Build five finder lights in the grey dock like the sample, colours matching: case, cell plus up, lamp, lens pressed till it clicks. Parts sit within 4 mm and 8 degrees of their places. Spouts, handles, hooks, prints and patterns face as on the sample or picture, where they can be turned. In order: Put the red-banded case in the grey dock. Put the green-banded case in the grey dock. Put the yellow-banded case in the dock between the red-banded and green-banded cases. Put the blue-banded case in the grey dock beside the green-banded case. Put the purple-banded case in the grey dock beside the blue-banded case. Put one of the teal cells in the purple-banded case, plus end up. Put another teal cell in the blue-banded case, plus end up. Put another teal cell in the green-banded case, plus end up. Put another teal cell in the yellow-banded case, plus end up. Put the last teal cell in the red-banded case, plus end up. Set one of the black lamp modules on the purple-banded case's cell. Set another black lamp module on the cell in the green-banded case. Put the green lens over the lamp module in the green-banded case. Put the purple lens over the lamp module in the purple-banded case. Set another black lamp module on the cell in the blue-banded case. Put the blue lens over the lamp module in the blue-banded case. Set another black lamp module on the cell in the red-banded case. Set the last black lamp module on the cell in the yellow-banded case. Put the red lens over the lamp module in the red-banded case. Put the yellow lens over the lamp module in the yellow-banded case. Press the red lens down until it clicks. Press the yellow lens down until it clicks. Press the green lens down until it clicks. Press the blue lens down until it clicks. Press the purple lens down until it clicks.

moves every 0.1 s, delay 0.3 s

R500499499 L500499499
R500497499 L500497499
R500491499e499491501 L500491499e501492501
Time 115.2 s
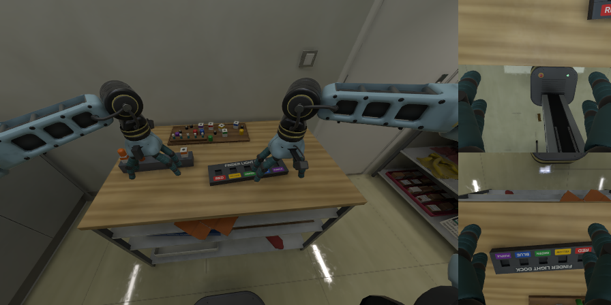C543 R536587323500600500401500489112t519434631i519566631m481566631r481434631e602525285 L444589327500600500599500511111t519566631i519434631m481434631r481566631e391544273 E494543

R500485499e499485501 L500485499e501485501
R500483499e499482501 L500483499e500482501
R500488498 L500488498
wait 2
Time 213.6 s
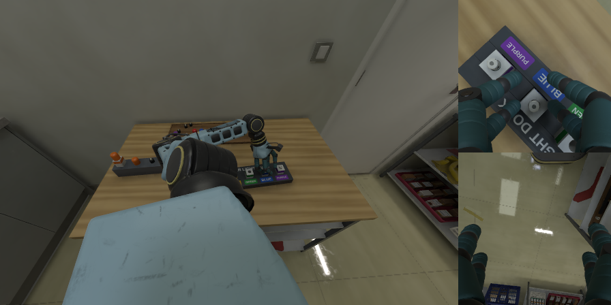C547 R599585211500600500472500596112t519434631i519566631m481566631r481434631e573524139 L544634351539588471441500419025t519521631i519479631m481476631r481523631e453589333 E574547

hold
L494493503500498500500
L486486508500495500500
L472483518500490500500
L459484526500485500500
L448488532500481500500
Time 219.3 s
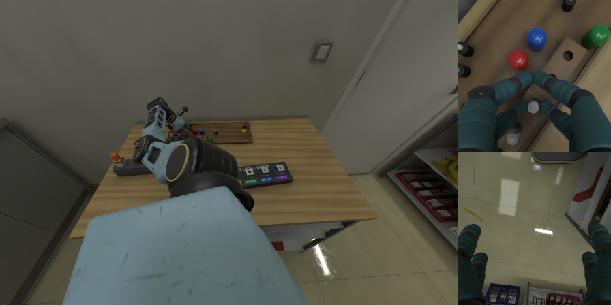C547 R599585211500600500472500596112t519434631i519566631m481566631r481434631e574524139 L443637418538588530562500422000t519505631i519491631m481485631r481512631e443584328 E574547

L499496499t500499500i500502499
L499491499t500499499
L499485498
L500481498i500503498
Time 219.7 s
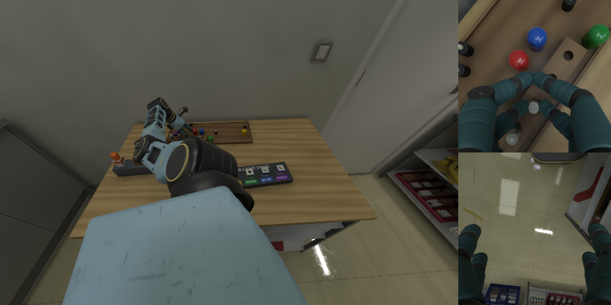C547 R600585211500600500472500596112t519434631i519566631m481566631r481434631e574524139 L443637418538588530562500422000t519504631i519492631m481486631r481512631e443584328 E574547

L503475496500501500500t500498499
L510467491500505500500
L522466482500510500500e493504488
L534470471500516500500e494510483
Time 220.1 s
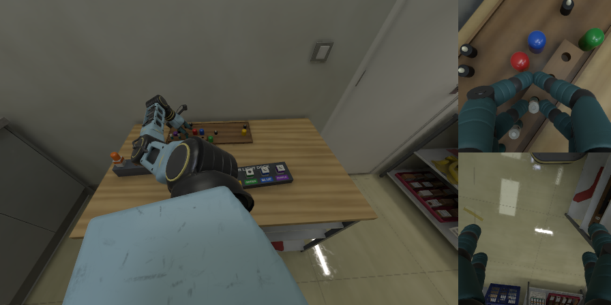C547 R600585211500600500472500596112t519434631i519566631m481566631r481434631e574524139 L443634417538588530562500422000t519505630i519491631m481486631r481512631e442584327 E574547

L544477463500520500500
L549483459500523499500
L552488457499524499500
L553491456499524499500
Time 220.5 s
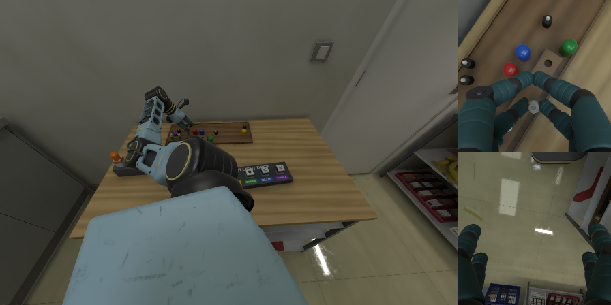C547 R600585211500600500472500596112t519434631i519566631m481566631r481434631e574524139 L449623413540588527555501417000t519505630i519491630m481486631r481512631e440584323 E574547

L553493456499524499500
L553494455499524499500
L553495455499525499500e497503490
L553496455499525499500e497502492
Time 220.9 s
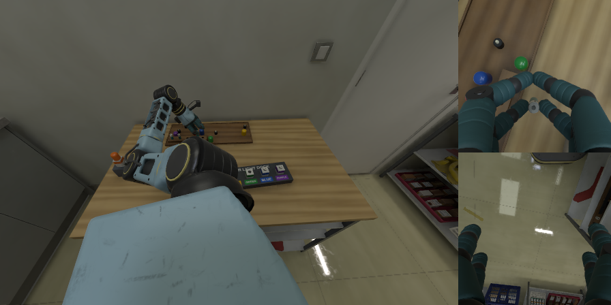C547 R599585211500600500472500596112t519434631i519566631m481566631r481434631e574524140 L465619400545588516532501405000t519505630i519491630m481486631r481512631e439589316 E574547

L553498455499525499500t500497499i500504499e499502495
L553499455499524499500e502504498
L553500455499524499500
L553501455499524499500
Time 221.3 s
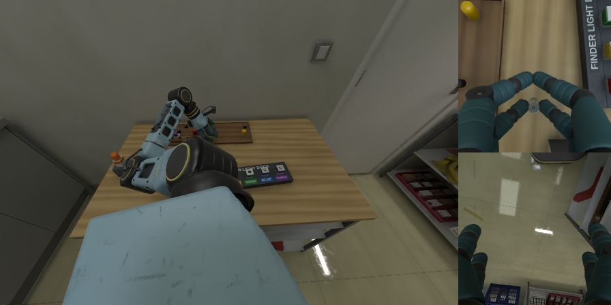C547 R599585211500600500472500596112t519434631i519566631m481566631r481434631e574524140 L483617385547588503506501400000t519505630i519491630m481486631r481512631e438591312 E574547

L553502455499525499500t500498499
L553504455499525499500
L552506456499524499500
L550508457500523499500
